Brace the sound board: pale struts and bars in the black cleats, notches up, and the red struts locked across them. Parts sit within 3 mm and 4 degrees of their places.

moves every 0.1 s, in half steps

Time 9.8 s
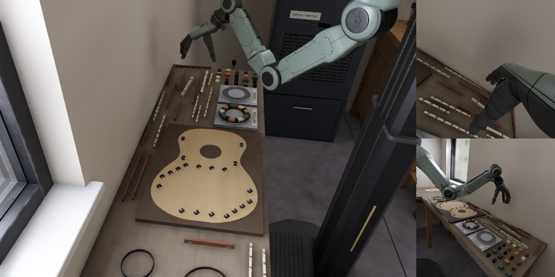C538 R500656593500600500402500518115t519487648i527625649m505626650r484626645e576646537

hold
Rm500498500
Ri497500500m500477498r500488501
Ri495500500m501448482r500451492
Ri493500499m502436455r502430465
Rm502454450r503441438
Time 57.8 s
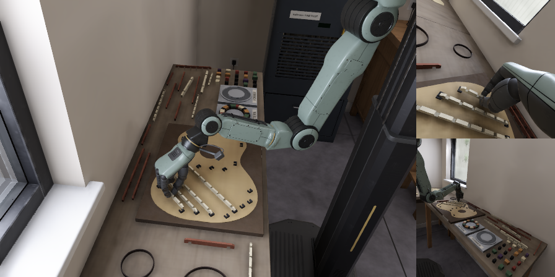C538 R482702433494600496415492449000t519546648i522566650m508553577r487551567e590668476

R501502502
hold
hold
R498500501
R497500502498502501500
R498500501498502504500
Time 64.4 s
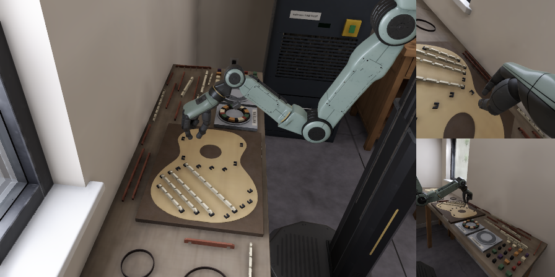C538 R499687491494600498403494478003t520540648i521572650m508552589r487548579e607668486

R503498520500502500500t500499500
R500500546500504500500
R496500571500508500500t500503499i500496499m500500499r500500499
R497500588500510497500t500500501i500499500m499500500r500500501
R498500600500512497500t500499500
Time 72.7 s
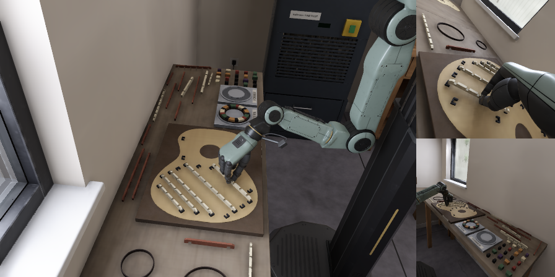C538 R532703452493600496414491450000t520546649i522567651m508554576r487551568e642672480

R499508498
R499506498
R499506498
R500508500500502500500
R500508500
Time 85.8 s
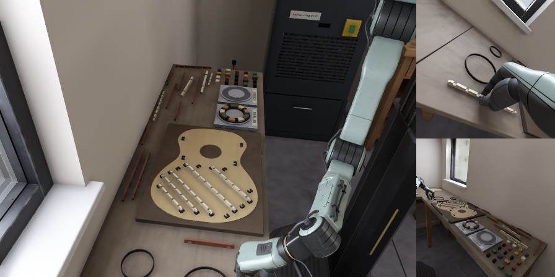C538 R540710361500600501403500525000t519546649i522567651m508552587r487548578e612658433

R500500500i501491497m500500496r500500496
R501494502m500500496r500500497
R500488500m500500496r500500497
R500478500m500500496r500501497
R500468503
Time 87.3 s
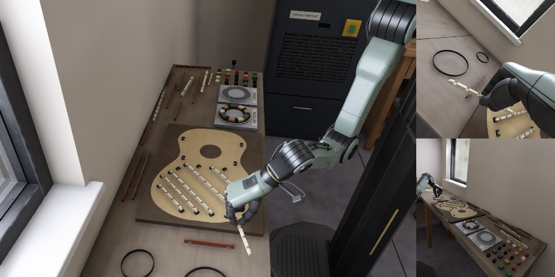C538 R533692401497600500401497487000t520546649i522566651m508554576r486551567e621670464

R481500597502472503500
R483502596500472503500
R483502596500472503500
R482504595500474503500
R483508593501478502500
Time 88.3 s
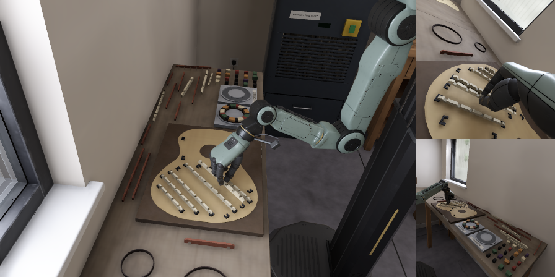C538 R525700447494600498414494449000t520546649i522566651m508554576r486551567e633672479

R500516503
hold
R499500498500500500500
hold
hold
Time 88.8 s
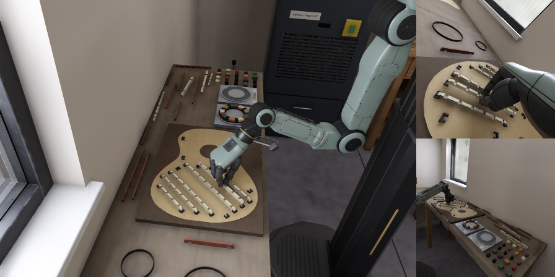C538 R525702447494600498414494449000t520546649i522566651m508554576r486551567e633672479

R502500499
R503502498
R502506496
R499508498
R499508498
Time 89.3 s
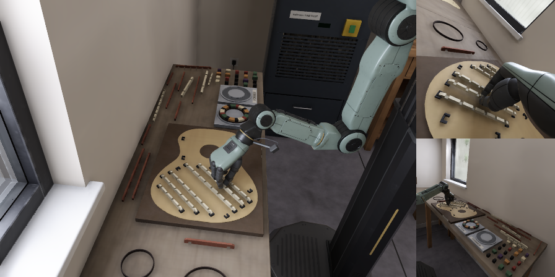C538 R525703447494600498414494449000t520546649i522566651m508554576r486551567e634672479

R499506498
R499506498
R500506500
hold
hold
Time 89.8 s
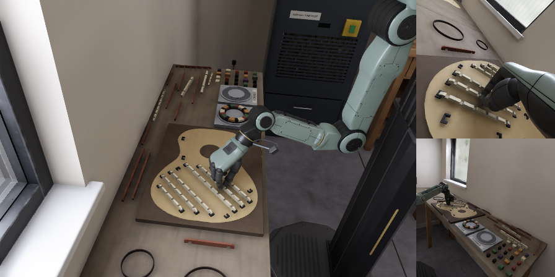C538 R525704446494600498414494449000t519546649i522566650m508554576r486551567e634672479

R500500500
R500498500
R500498503
hold
R498500501500498500500
R498502501
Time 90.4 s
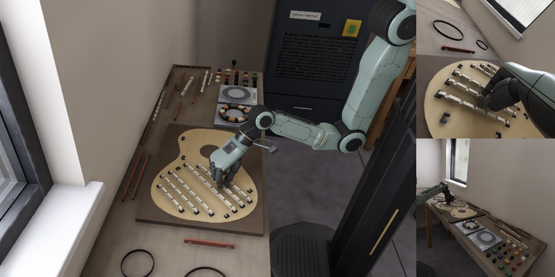C538 R525704447494600498415494448000t520546649i522566651m508554576r486551567e634672479

R500504500504500502500i501493498
R500504500505500504500
hold
hold
Rt501504499i501496499
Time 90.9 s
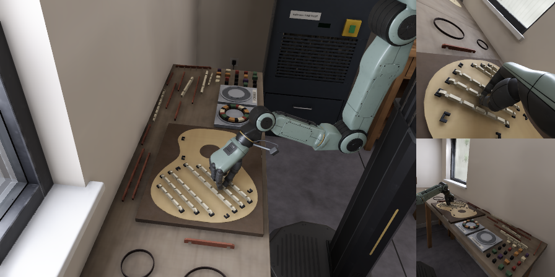C538 R525705447492600500415494448000t520547649i522567651m508554576r486551567e634672479

Rt500499500i500499500
Ri500501500
Rt500499500
Rt500499500i500501500
Rt500498500i500501500
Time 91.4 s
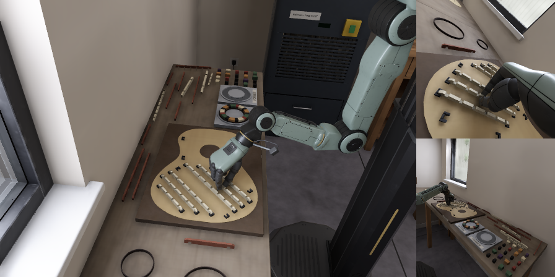C538 R525705447492600500415494448000t520546649i522569651m508554576r486551567e634672479

Rt499494500i499505499m500500501r500500501
Rt499493500m500498504r500498506
Rt499493500i499503499m500499509r500497508
Rt499494500m500501506r500497508
Ri500499500m500500504r500499506
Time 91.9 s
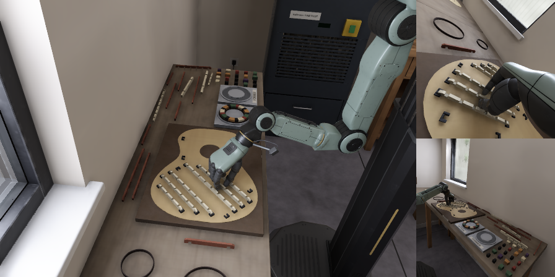C538 R525705447492600500415494448004t519539648i521573650m509553583r487548575e634672479

Rt500497501m499500503r500500504
Rm499500503
Rm500500503r500500502
Rt500499501m500500503r500500501
hold
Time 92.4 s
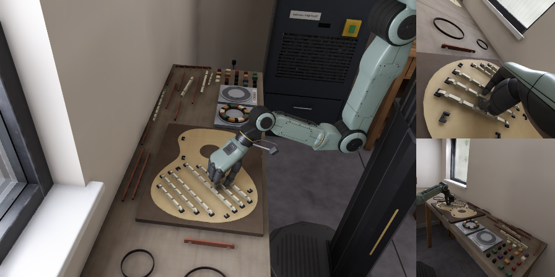C538 R525704447492600500415494448005t519539649i521572650m508552588r487548580e634672479

R500496500m500500502
R500490500
R500482500t501501500
R500474500t501502499
R500462500
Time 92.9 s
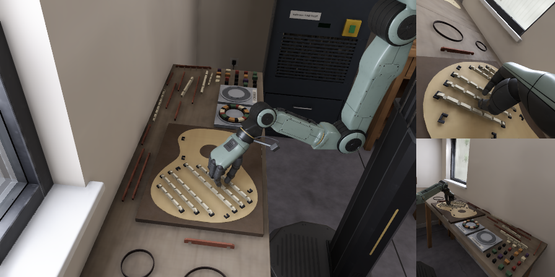C538 R525700447492600500415493448004t520539649i521572650m508552590r487548580e633672479

R500452500t500502500
R500448500
R500452500
R500462500
R499474498
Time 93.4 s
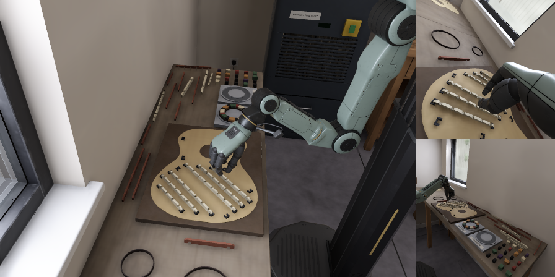C538 R525687447492600500415493448003t520541649i521572650m508552590r487548580e628672478

R499486498
hold
hold
hold
B498500497
B495500490
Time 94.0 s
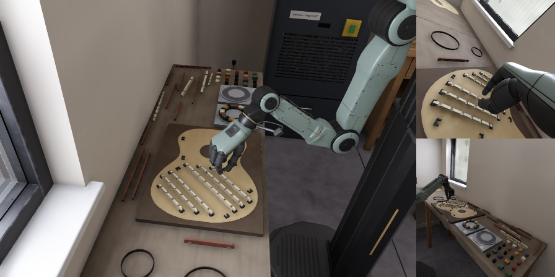C538 R525686447492600500415494448003t520541649i521572650m508552590r487548580e628672478

R501500502 B491500482
B487500474
B483501467
R501498502 B480501459
B477501455
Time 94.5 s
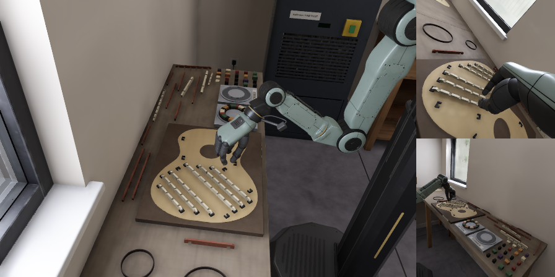C538 R530687460493600501410494458003t520541649i521572650m508552590r487548580e636672479

B474501450
B471501444
B470502440
R501500502500502500500 B468502436
B467502436
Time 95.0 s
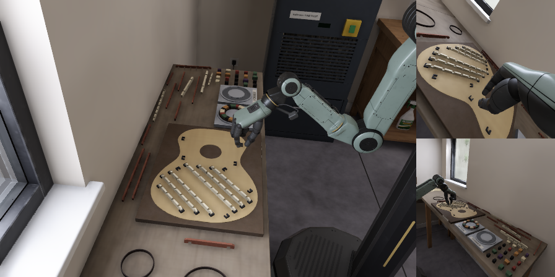C538 R546686484493600503402494479003t520541649i521572650m508552590r487548580e652672480

B467502436
B467502435
B468502436
B469502439
B470502442
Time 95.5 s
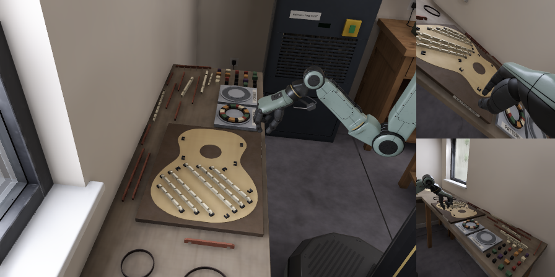C538 R568686506494600504400494504003t520541649i521572650m508552590r487548580e671672475

B472502445
B474502450
R499500498 B477501457
B481501463
B484501468
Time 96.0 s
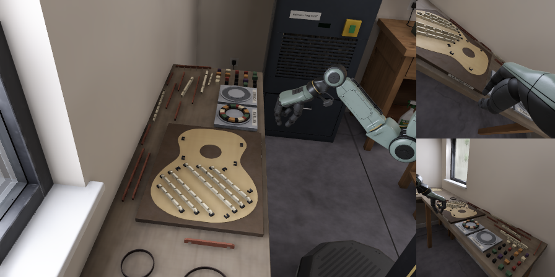C538 R589686518495600505403493523003t520541649i521572650m508552590r487548580e683672469

B487501475
B492501484
R499500498 B496501491
B500501497
R498502501500498500500 B506501501
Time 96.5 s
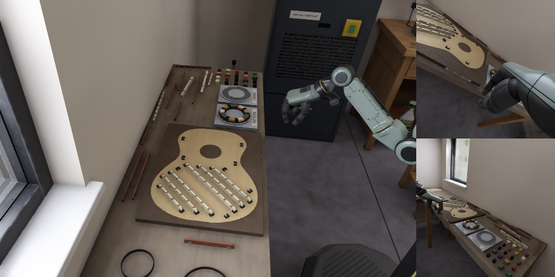C538 R595686521495600506404494528003t520541649i521572650m508552590r487548580e687672467

R498502501 B514501503
B521501504
B527501504
B532501505
B538501507
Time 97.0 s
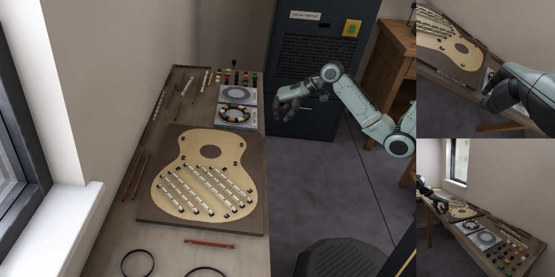C538 R585686527495600506403493524003t520541649i521572650m508552590r487548580e679672476

B544501509
B548500510
B552500512
R498500501 B556501515
B559501517
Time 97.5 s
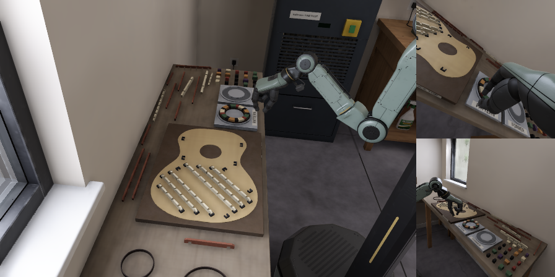C538 R565686543494600505402493518003t520541649i521572650m508552590r487548580e662672497

B561501516
B562501517
B563501517
B563501517
B562500517
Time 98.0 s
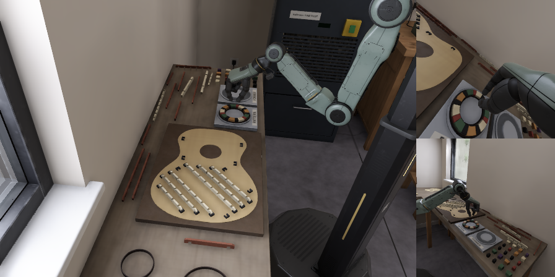C538 R538686561494600505401493511003t520541649i521572650m508552590r487548580e638672523

B560500517
B558501519
B555501518
B551500514
B547500513
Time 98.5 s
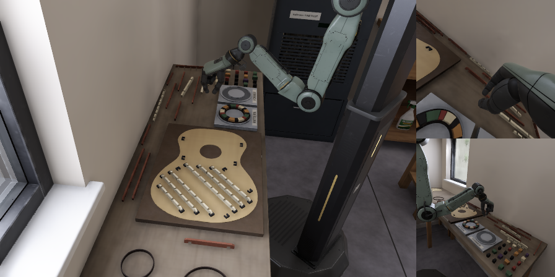C538 R513687576494600504400494505003t520541649i521572650m508552590r487548580e615672544

B542500515
B537500513
B531500510
B525500508
B518500506
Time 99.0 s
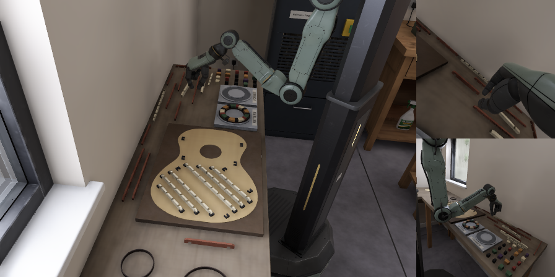C538 R497687584494600504400494501003t520541649i521572650m508552590r487548580e600672556

B511500505
hold
hold
hold
hold
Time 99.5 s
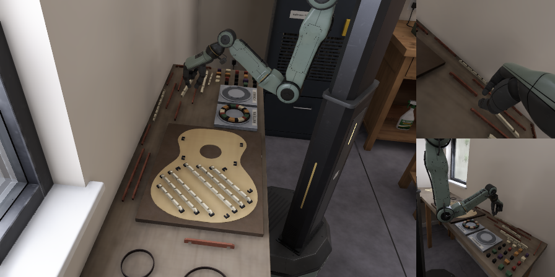C538 R495686585493600504400493500003t520541649i521572650m508552590r487548580e598672558

hold
R496500521500504500500
R493500543499508498500
R488500567498514497500
R485500587498520497500
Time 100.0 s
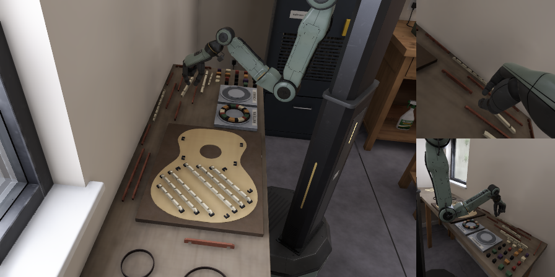C538 R493686593495600503400495506003t520541649i521572650m508552590r487548580e594671561

R481506597498524497500
R482516599499526496500
R484530595499528496500
R485544587498526497500
R488550570499520498500
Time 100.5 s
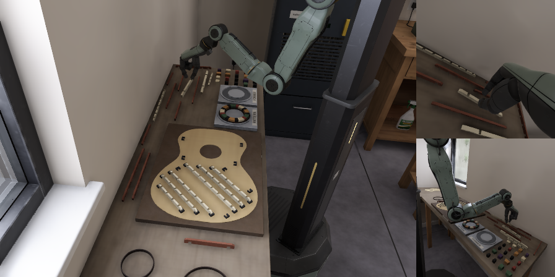C538 R489693620499600500405499530003t520541649i521572650m508552590r487548580e585669570

R490548553499514498500
R496540531502508499500
R498530511503504500500
R500516500
hold
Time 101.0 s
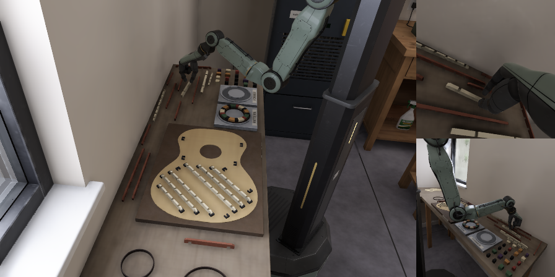C538 R488702628500600500407500537003t520541649i521572650m508552590r487548580e584668572

R500500497
hold
R499502498
R496512498500498500500
R493522498
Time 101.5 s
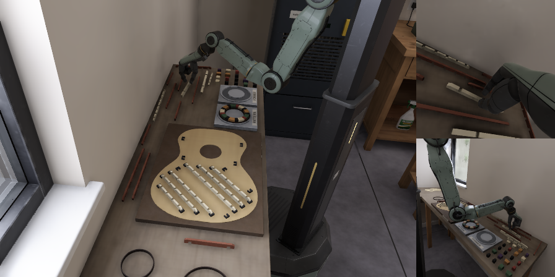C538 R488704627500600500407500536003t520541649i521572650m508552590r487548580e584668571

R496524498500498500500
R499524498
R500520500
R500516500
R500508500
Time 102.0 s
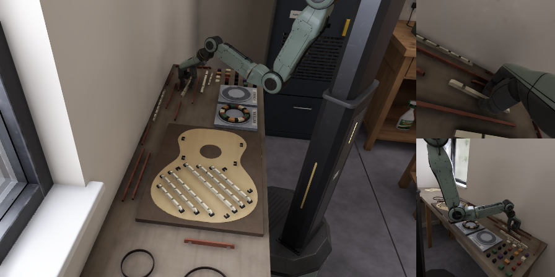C538 R487710627500600500407500536003t520541649i521572650m508552590r487548580e585669571

hold
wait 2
Rt500504500i501497500
Rt500506500i501496500
Ri501495500
Rt500501499i500497500
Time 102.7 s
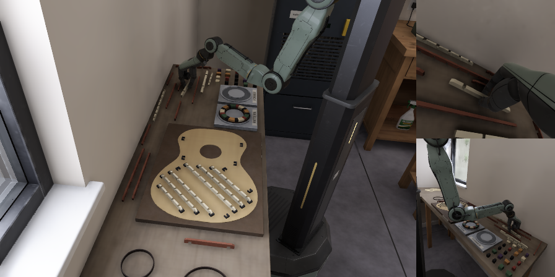C538 R487710627500600500407500536000t520544649i522570650m508552590r487548580e585669571

Rt500504498i500497498m500500499r500500499
Rt501508497i501493497m500500496r500500497
Rt501509498r500500496
Rm500500496
R500496500m500500496r500500497
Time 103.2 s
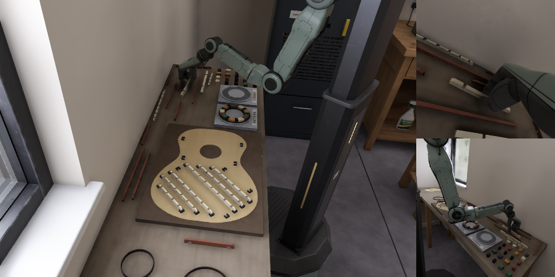C538 R487710627500600500407500536000t520545649i522569650m508552585r487548576e585669571

R500488500m500500496r500500497
R500480500t500507498m500500496r500500497
R500474500m500500496r500501497
R502466489500496500500m500500496r500501497
R506456468500490500500
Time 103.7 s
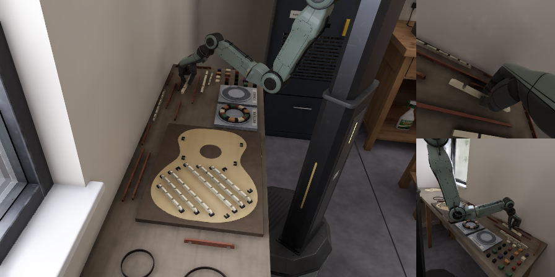C538 R487704626500600500406500534000t519546649i522569650m508553579r487549571e584668571

R512452443500484500500m500501497r500501497
R516456422498480501500
R518466405498474501500
R521478399500470500500r500502499
R520490397500468500500
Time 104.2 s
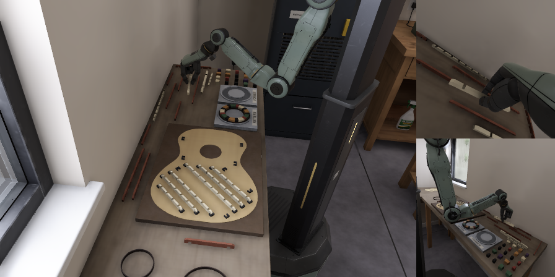C538 R491693604499600501401499514000t519546649i522569650m508554576r486551568e590671564

R521496396497466500500
R520500394497464500500
R520502397498464501500
R521500399497462502500
R519500400496462501500
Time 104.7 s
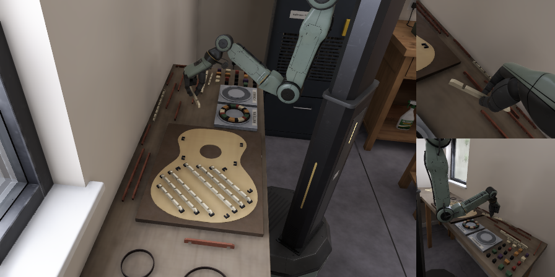C538 R496693576497600501402498480000t519546649i522569650m508554576r486552568e599672557

R519502403497462500500
R517502404498462501500
R519502403497464500500
R520500404497464500500
R518500405496462501500
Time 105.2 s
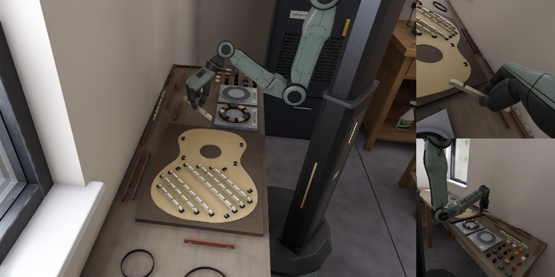C538 R501693549497600499415497448000t519546649i522569650m508554576r486552568e603672555

R517500404496462501500
R519500403497464500500
R519502400498464501500
R520502397496462501500
R518500395496462501500
